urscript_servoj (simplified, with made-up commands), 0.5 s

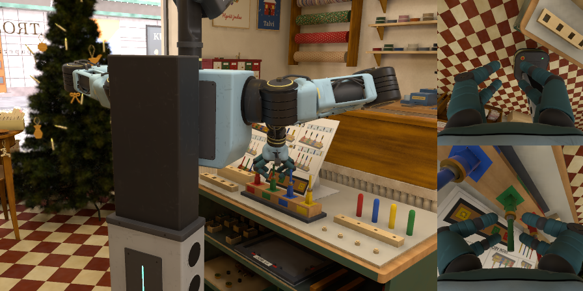R joints 104 51 -121 136 -117 62 157, 380 -128 90, 29 13 -95, -41 91 0, 31, tips 19 -24 109, 19 23 109, -19 22 109, -19 -22 109. L joints 117 77 -111 128 -82 90 -40, 371 281 195, 0 -1 -100, 0 -100 1, 30, tips 18 23 131, 19 -23 131, -19 -23 131, -19 23 131. Torso joints 689. Base. Camera -798 -503 481, 87 43 -23, 45 -90 1
right: servoj([1.8194, 0.8968, -2.1205, 2.3796, -2.0379, 1.0749, 2.7447])
right: rq_move(185)
right: set_thumb([0.019, -0.024, 0.109])
right: set_index([0.019, 0.023, 0.109])
right: set_middle([-0.019, 0.022, 0.109])
right: set_ring([-0.019, -0.022, 0.109])
left: servoj([2.0464, 1.3467, -1.9389, 2.2407, -1.4282, 1.5772, -0.6921])
left: rq_move(186)
left: set_thumb([0.018, 0.023, 0.131])
left: set_index([0.019, -0.023, 0.131])
left: set_middle([-0.019, -0.023, 0.131])
left: set_ring([-0.019, 0.023, 0.131])
set_torso([0.689])
set_base([0.000, 0.000, 0.0000])

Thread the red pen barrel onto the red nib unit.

right: servoj([1.8766, 0.9205, -2.0725, 2.4057, -1.9414, 1.1154, 2.7101])
left: set_thumb([0.018, 0.024, 0.131])
left: set_middle([-0.019, -0.022, 0.131])
set_base([0.000, 0.000, 0.0004])
